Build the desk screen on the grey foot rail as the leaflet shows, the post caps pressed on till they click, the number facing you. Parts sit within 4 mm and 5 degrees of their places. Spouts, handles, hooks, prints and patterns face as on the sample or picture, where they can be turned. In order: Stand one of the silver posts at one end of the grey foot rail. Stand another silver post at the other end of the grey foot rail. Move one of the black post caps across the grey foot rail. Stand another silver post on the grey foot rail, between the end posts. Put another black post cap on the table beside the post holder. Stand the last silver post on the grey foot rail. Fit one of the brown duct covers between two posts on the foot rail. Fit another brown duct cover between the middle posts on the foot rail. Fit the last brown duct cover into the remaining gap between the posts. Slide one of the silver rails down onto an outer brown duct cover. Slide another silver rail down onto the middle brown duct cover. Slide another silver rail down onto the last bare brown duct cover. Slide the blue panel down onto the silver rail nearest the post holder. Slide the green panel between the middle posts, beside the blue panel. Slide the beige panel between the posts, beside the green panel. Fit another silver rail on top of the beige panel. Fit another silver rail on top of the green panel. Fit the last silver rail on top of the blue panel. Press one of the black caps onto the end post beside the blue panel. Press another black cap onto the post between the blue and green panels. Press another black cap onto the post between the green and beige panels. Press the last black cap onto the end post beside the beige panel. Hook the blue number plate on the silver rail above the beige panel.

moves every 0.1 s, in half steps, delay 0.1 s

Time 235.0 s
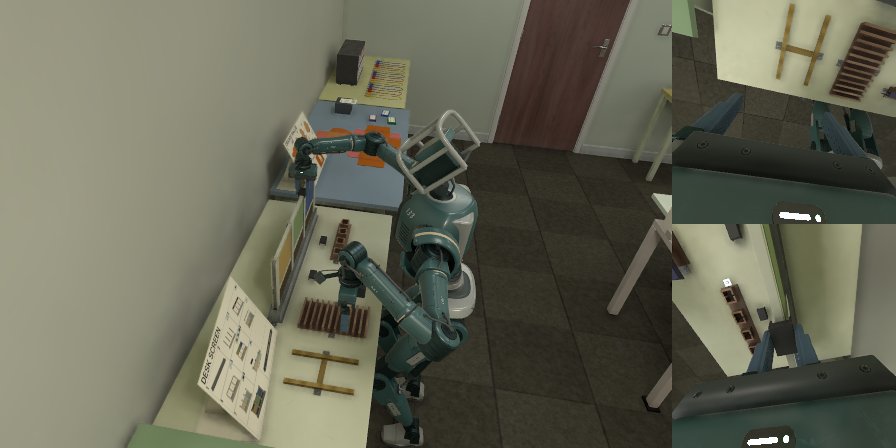C535 R476761674499600500401499516028e547712698 L519746491500600500516500599110e574724451

hold
hold
hold
R500504500500500500514
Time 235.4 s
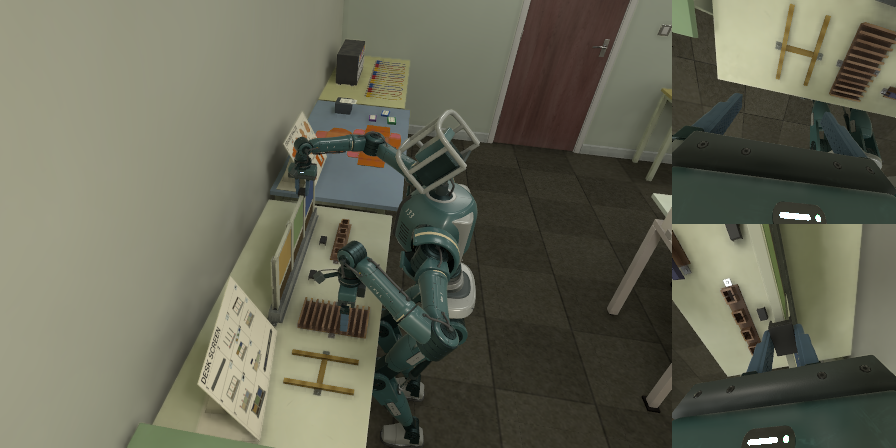C535 R476761675499600500401499516028e547712698 L519746491500600500516500599110e574724451

hold
hold
R500498500
hold
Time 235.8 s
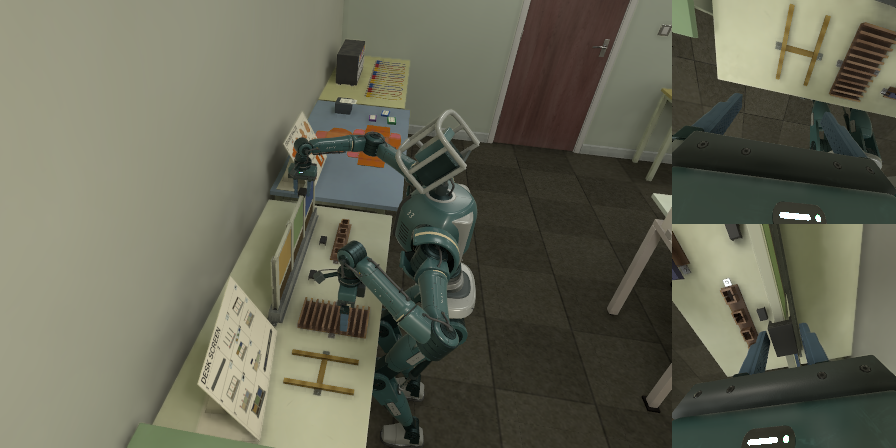C535 R476762675499600500401499516042e547712698 L519746491500600500516500599110e574724451

hold
hold
R500480500
R503460501500500500503
R510448502
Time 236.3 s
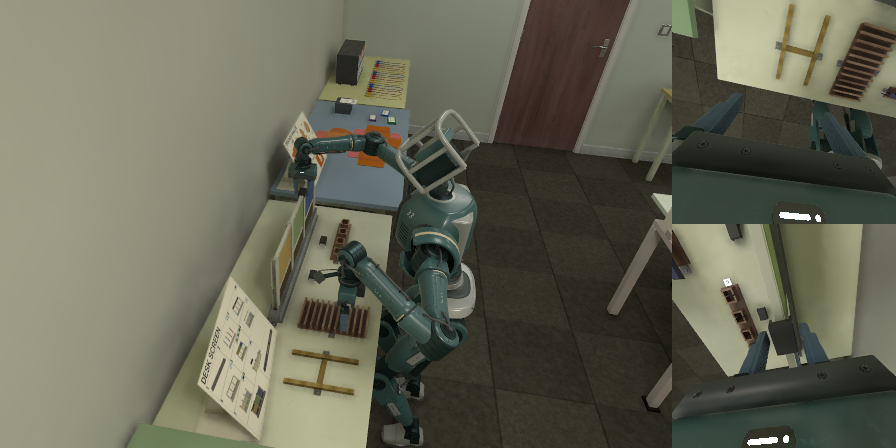C535 R476760675499600500401499516042e547712698 L519746491500600500516500599110e574724451

R523450507
R547464515
R570482522
R574506524
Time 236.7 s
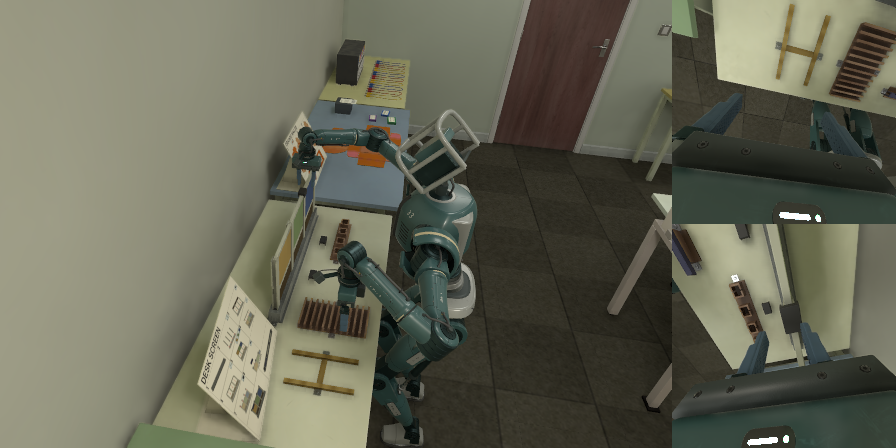C535 R482750676499600500401499516045e552708701 L519746491500600500516500599110e574724451

R569530522499498498500
R553560517
R539584512
R527598509e528528517
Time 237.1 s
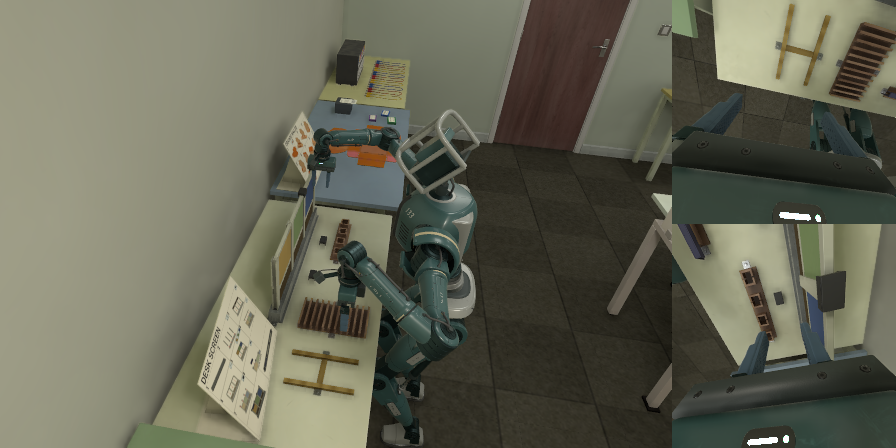C535 R496756681499600500401499515045e565712710 L519746491500600500516500599110e574724451

R516600506
R507602501
R503604501
R500602500
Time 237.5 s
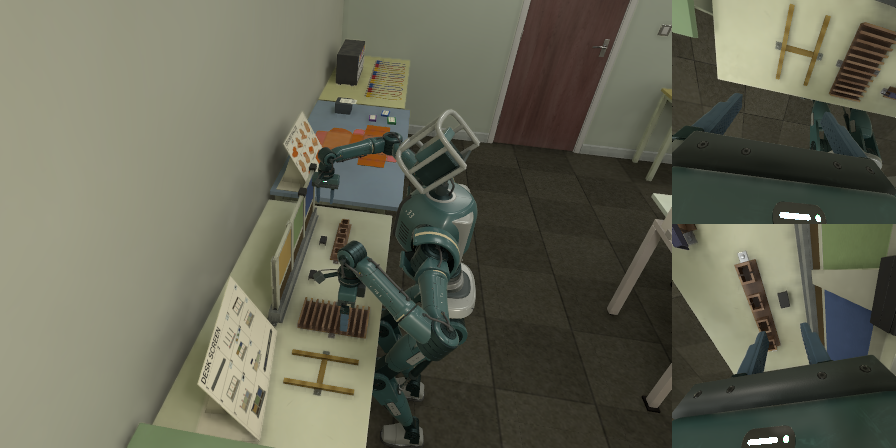C535 R500778682499600500401499515045e568719713 L519746491500600500516500599110e574724451

R500600500
R500600500
R500596500
R500584500e481524489
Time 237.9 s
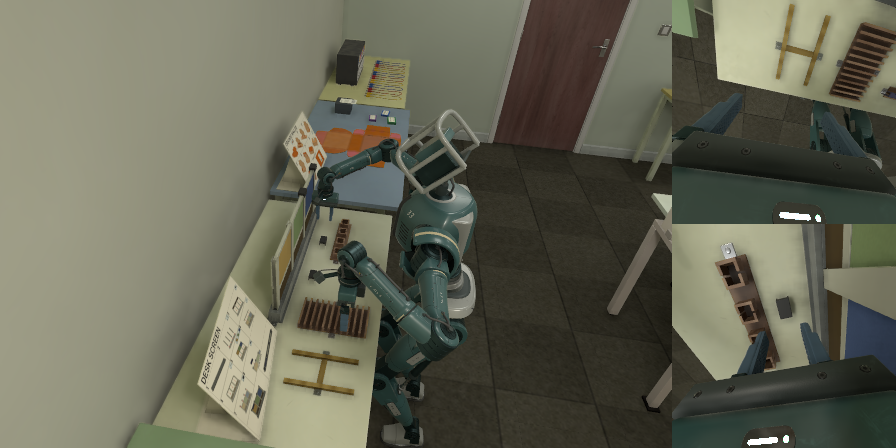C535 R500800682500600500401500515045e566727712 L519746491500600500516500599110e574724451

R500568500
R498548501
R501532502
R500514500
